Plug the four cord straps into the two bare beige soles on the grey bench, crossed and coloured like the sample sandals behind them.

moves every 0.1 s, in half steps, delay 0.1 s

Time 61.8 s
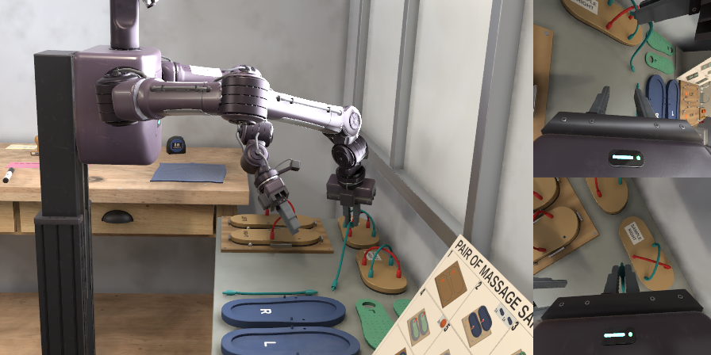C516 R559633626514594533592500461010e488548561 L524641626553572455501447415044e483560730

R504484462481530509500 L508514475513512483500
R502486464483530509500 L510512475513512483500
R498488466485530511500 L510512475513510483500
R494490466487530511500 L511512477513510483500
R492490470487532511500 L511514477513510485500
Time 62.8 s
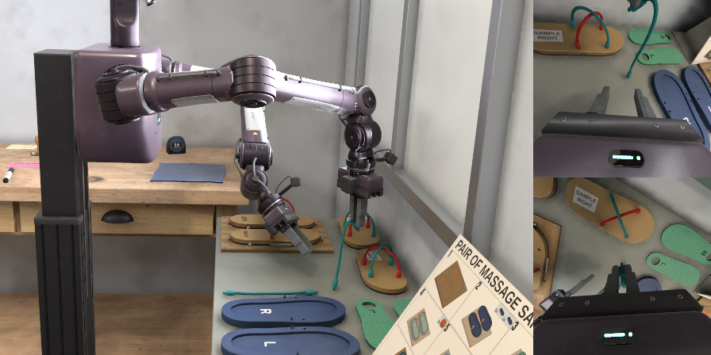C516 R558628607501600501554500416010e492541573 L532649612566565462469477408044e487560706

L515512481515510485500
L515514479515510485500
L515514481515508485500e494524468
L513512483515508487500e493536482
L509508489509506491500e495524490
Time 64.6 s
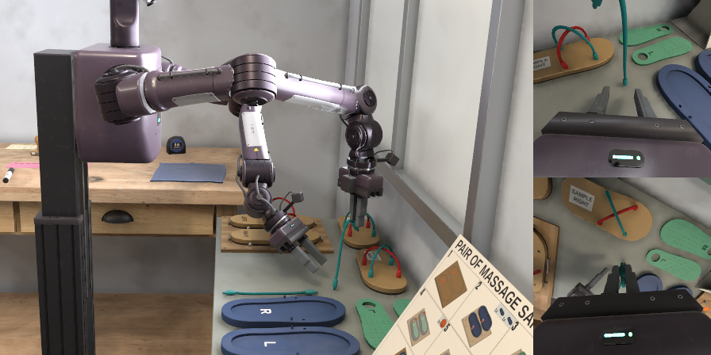C516 R558628607500600500552500414010e492540575 L539655605571561466457500410044e485568694

L525520480502502508500e487540481
L523516485502500504500e487530477
L519510489
L519506491
L518506493e489518483
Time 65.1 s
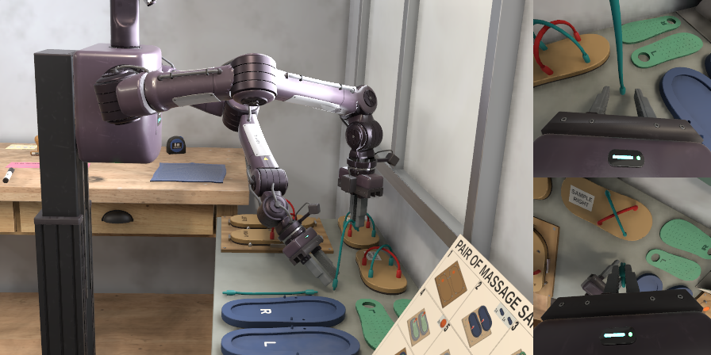C516 R558628607500600500552500414010e492540575 L545661600568565467457500410044e482576688

L510502495
hold
hold
hold
L498498504500500500460
L498498502500500500460
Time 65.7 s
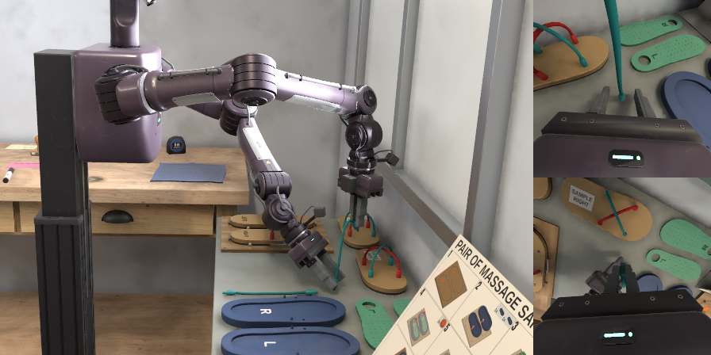C516 R558628607500600500552500414010e492540575 L549662598568565467457500410044e481578686

L498498502500500500460
L496498502
L496498502500500498466
hold
hold
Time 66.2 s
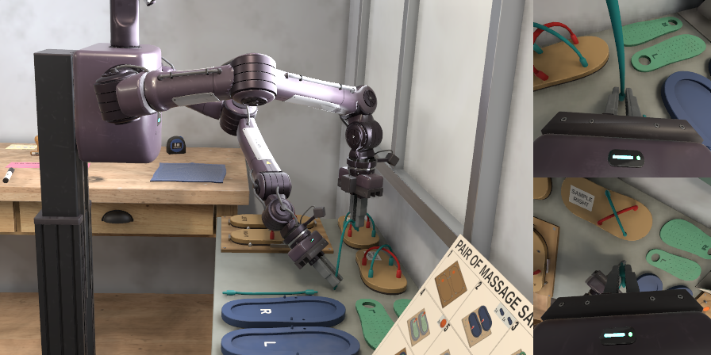C516 R558628607500600500552500414010e492540575 L549662598569565467457500410011e481578686

hold
R496496502500502500500 L498494502
R498484504502510502500 L496472506498502500500
R502468508506520504500e501488518 L493448512
R505458510508528503500e501482522 L491430515500504500500
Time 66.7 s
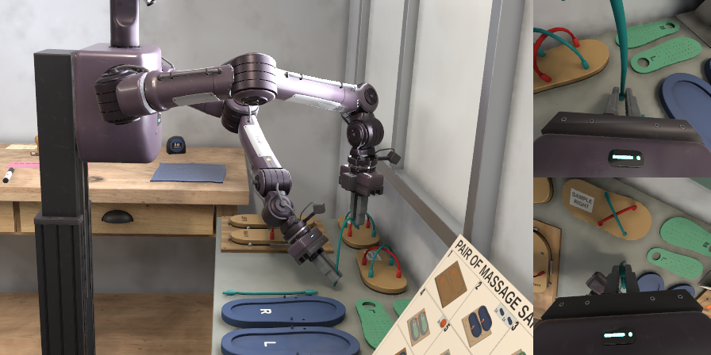C516 R558626607499600502547502412010e492539575 L548658599568565466456500410011e482577688

R505452512510532505500e502482526 L491420517500506500500
R503450514510534507500e502484528 L489418521500506500500
R499454518508534507500e502486530 L486422529500506498500
R492466531509534509500e502490528 L479434541500506498500
R485478545509534509500e501494522 L471446556
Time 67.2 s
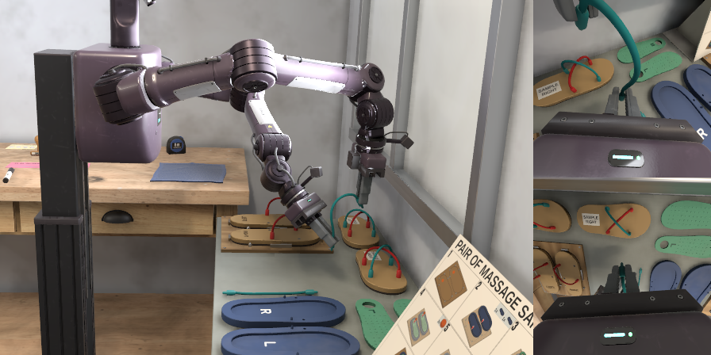C516 R560614611495599512517513402010e492533579 L545637605567564462451500413011e487564701

R479496555509534509500e505508516 L468464568498504500500
R476514560509534511500e507518512 L465484574498506500500
R474524560509534511500e509520509 L463496576500506498500
R474526560509532511500e508524505 L463498576500506498500
R471526556509532513500 L463498576500506500500
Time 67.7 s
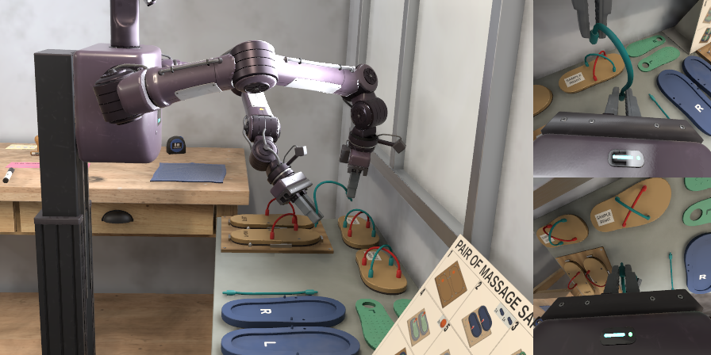C516 R555615625490597521486520403010e492534581 L537631622566563459447500415011e485556722

R471524556507532514500 L461500575500506500500
R471524554507532514500 L463500574
R469524554507532516500 L463500576500504498500
R469522552507532516500 L463500574500506498500
R467522552507532518500 L463498574498506500500
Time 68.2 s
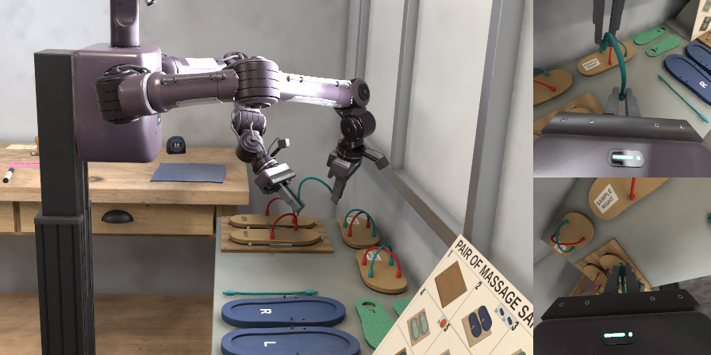C516 R548623642485593533451522416010e494542580 L526631646564563455443500418011e476552744

R465522550505532518500 L463498574498506500500
R463520550505532518500 L463500574500506498500e427510575
R459520551505530518500e500524502 L463502574500506498500e413528576
R455522549505530520500e500536500 L462506572e404534570
R455534547505530520500 L464518568498504498500e407530556
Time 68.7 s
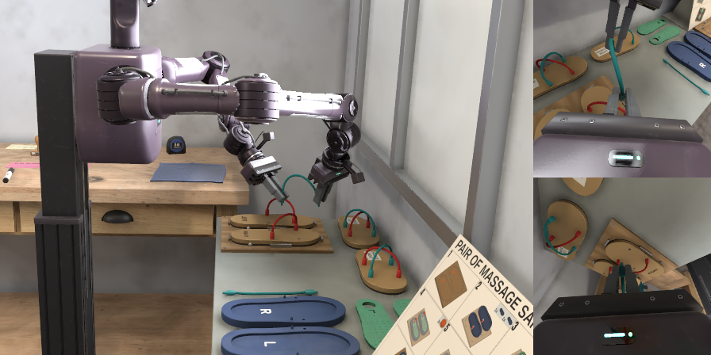C516 R538629657480588542425514435010e495551579 L516631667562562451438500421011e456554766

R456552539505530520500 L468536562500506498500e422530535
R464564526505528520500 L477554546500506498500e451528519
R471572512503524520500e492566502 L486564529500504498500e476528505
R484566503503516514500 L491562517e498530498
R492550501 L494550506500502500500
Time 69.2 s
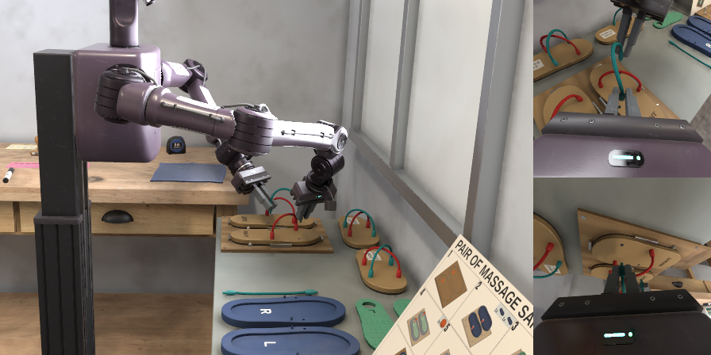C516 R528646665476583551409500457010e493567578 L509644680561561448435500424011e438562775

R496530500 L496530500
R496516500 L498514498
R496508498 L498508498
R498506496 L498506498
L498504498
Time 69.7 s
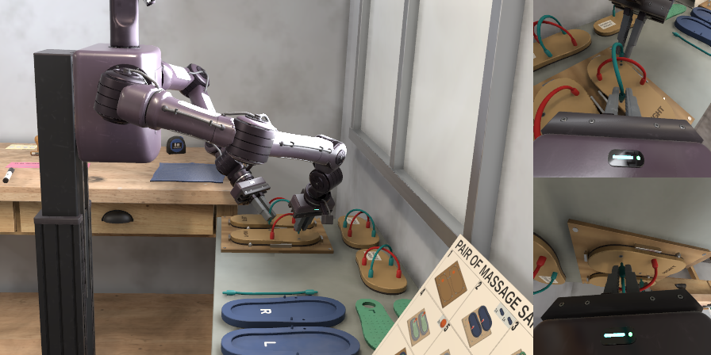C516 R528653666476582552409500458010e492572579 L509651681560560448434500424011e439566774

R498502498 L498502498
L498502498
R498500498
R498500498500502500500 L498500500
hold
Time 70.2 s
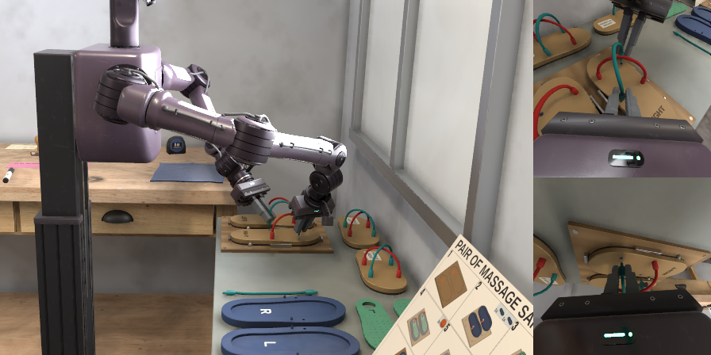C516 R528653665476582552409500459010e492573579 L509652681560560448435500424011e440566774

L498500498
hold
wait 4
R498498496 L498498494
R498498494
hold
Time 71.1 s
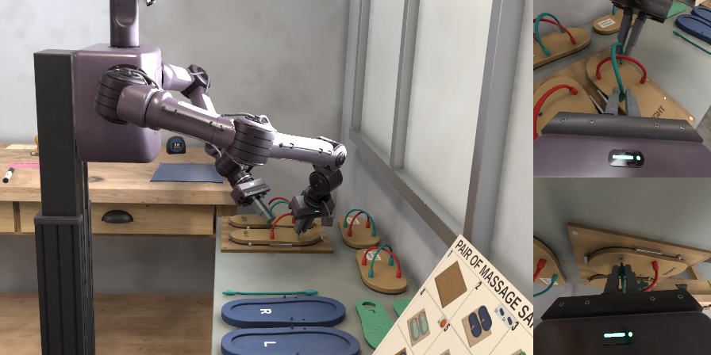C516 R528653665477582552409500459010e492573579 L509652680560561448435500424011e440567774

hold
hold
R500502498500498498500 L500504498500498502500
R500508496498498498500 L502510496500498504500
R500510496 L502512496
R498510498 L500512498
